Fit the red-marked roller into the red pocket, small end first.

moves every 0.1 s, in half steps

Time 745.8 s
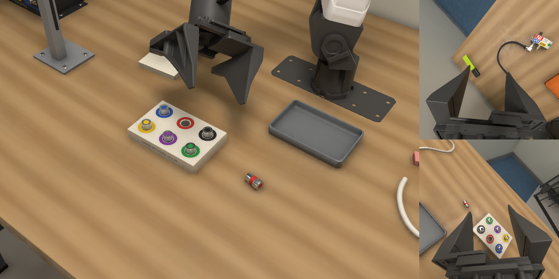C545 R504602370490553416416451478075 L621595257464590475510530595075

R500500500500500500460
R501502498506494502460
R504508495513484507466
R505512491521468512500
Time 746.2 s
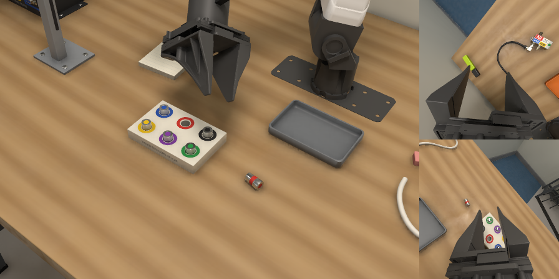C545 R505603370495557418419450470030 L621595257464590475510530595075

R508514488528454516500
R512518485532440522500
R514522484535430527500
R517526483535422527500
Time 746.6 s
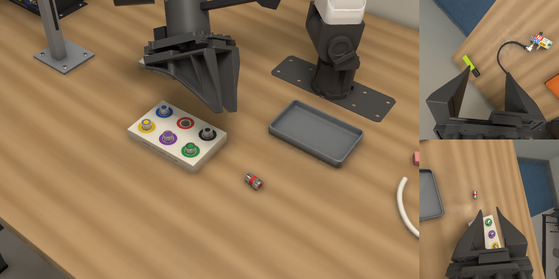C545 R508606367516574435448450431030 L621595257464590475510530595075

R517524483533420527500
R516524485531418526500
R515524486529416525500
R514524486527414525500
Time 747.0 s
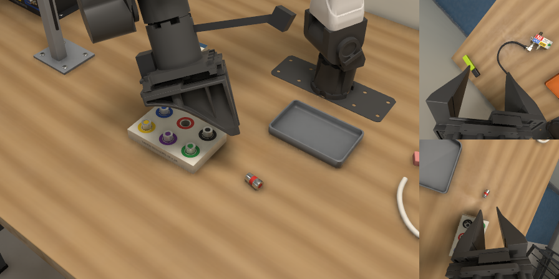C545 R511611364530588464502462408030 L621595257464590475510530595075

R515522486526412522500
R515520486524412521500
R514518486523412519500
R514518486524412517500
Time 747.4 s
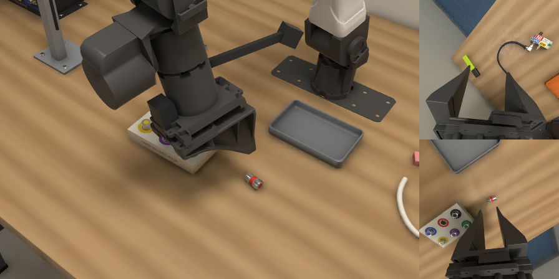C545 R514614362529596497559480422030 L621595257464590475510530595075

R514518486522412514500
R513516488523412513500
R511514487523412513500
R511514487526412511500
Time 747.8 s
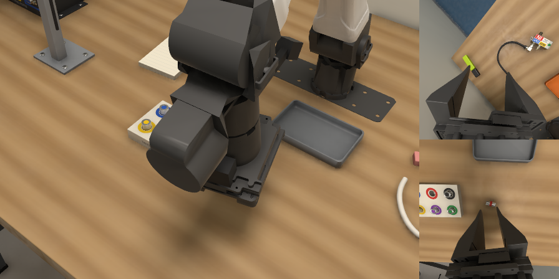C545 R517618359513596524594496467030 L621595257464590475510530595075

R513514492526412509500
R512516491526412509500
R510516491528410510500
R506516489528418510500
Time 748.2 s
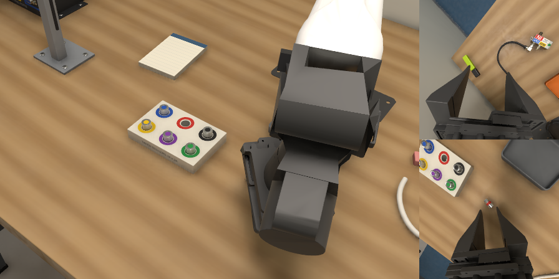C545 R518620357486591540597503526030 L621595257464590475510530595075

R505514493527428508500
R502512494521442506500
R501510496517456506500
R501508498513470505500
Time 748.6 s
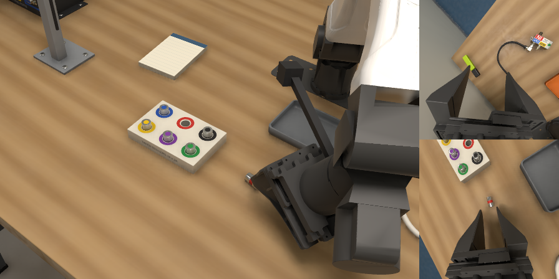C545 R519621355468585542581502558030 L621595257464590475510530595075

R500506500509480503500
R500506500506488502500
hold
hold
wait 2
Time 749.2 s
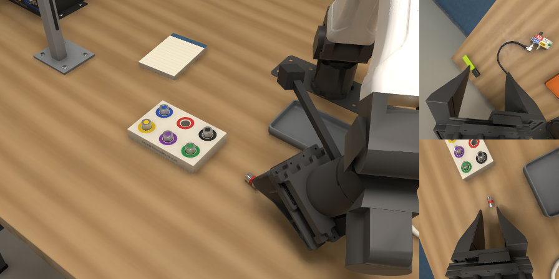C545 R519622355465583542578501563030 L621595257464590475510530595075

R494504504500498500500
R490506509497498501500
R493518513499496502500
R495528513500498500500
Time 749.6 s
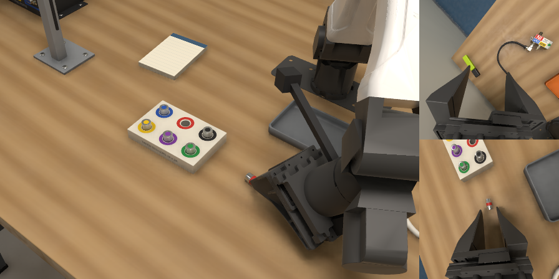C545 R519624357464583542577500564030 L621595257464590475510530595075

R494530511500498500500
R493528508
R495520507
hold
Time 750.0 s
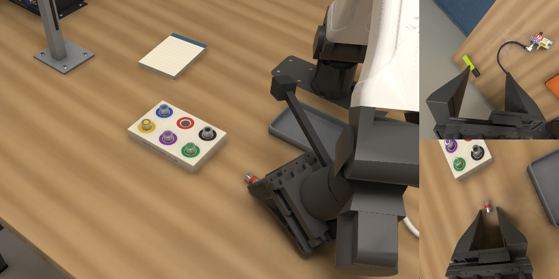C545 R518628358464584541577501564030 L621595257464590475510530595075

R496506505
R496506505504498501479
hold
hold
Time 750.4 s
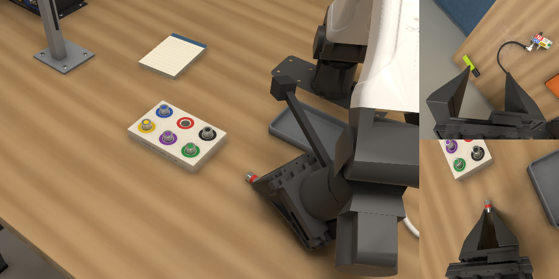C545 R518628358464583542577501564013 L621595257464590475510530595075

hold
hold
hold
R497506503502500501490
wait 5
R496488505496502499500
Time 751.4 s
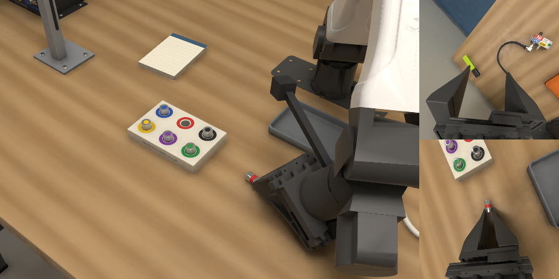C545 R518628358464583542577501564012 L621595257464590475510530595075

R495470509486508497500
R490460509468518495500
R481458510451530493500
R469460516437538492500
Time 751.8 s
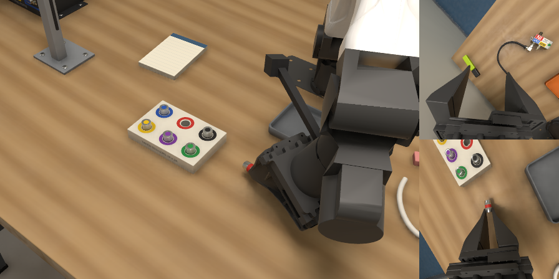C545 R516622359471591529583509555012 L621595257464590475510530595075

R459460526429542491500
R455466537427542491500
R452472545427542491500
R453480553427542491500
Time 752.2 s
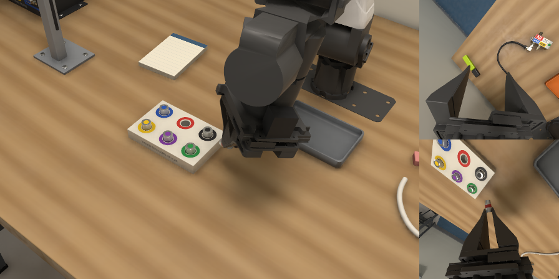C545 R507616365479597489595523519012 L621595257464590475510530595075

R452484557427542491500
R454490558425542490500
R459496555427540491500
R468502548433538491500
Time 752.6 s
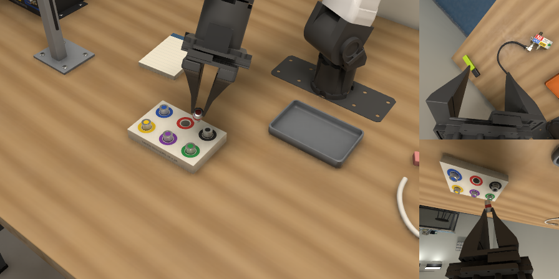C545 R497613376475583449596516479012 L621595257464590475510530595075

R478504537443532492500
R485506524455524496500
R490506516465518498500
R495504509475512498500
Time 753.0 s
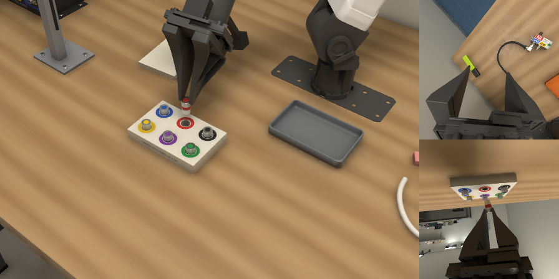C545 R493615382467565432591503458012 L621595257464590475510530595075

R496502505485506499500
R497502501492502499500
hold
hold
